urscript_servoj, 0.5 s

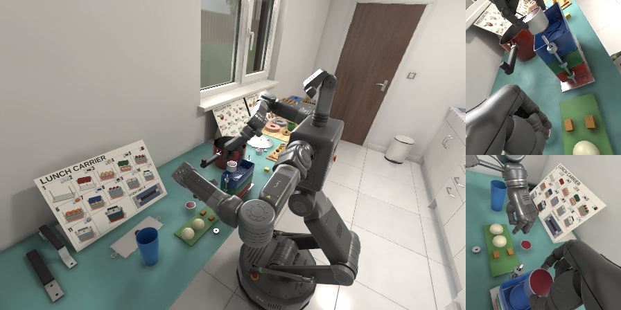R joints 104 -3 -88 108 -113 66 -100, 302 218 221, -13 15 -98, 73 68 1, 26, tips 15 18 124, 15 74 125, 6 45 62, -10 42 56, -22 42 51. L joints -42 82 44 107 117 -71 -64, 337 406 122, -1 0 -100, -34 94 0, 0, tips 21 -44 80, 18 -48 125, 6 -44 75, -10 -40 66, -22 -39 60. Torso joints 259. Base. Camera -111 937 764, 43 -74 -51, -84 -54 9
servoj([1.8226, -0.0515, -1.5435, 1.8851, -1.9789, 1.1479, -1.7465]) # right
rq_move(186) # right
set_thumb([0.015, 0.018, 0.124]) # right
set_index([0.015, 0.074, 0.125]) # right
set_middle([0.006, 0.045, 0.062]) # right
set_ring([-0.010, 0.042, 0.056]) # right
set_little([-0.022, 0.042, 0.051]) # right
servoj([-0.7282, 1.4337, 0.7595, 1.8748, 2.0362, -1.2447, -1.1162]) # left
rq_move(255) # left
set_thumb([0.021, -0.044, 0.080]) # left
set_index([0.018, -0.048, 0.125]) # left
set_middle([0.006, -0.044, 0.075]) # left
set_ring([-0.010, -0.040, 0.066]) # left
set_little([-0.022, -0.039, 0.060]) # left
set_torso([0.259])
set_base([0.000, 0.000, 0.0000])

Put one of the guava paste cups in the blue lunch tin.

servoj([1.8066, -0.0606, -1.5607, 1.9037, -2.0076, 1.1519, -1.7051]) # right
rq_move(227) # right
set_thumb([0.016, 0.034, 0.121]) # right
set_index([0.016, 0.058, 0.123]) # right
set_ring([-0.011, 0.042, 0.056]) # right
servoj([-0.7286, 1.4338, 0.7588, 1.8752, 2.0359, -1.2432, -1.1166]) # left
set_middle([0.006, -0.043, 0.074]) # left
set_ring([-0.010, -0.041, 0.066]) # left
set_little([-0.022, -0.039, 0.059]) # left
set_base([0.000, 0.000, -0.0002])
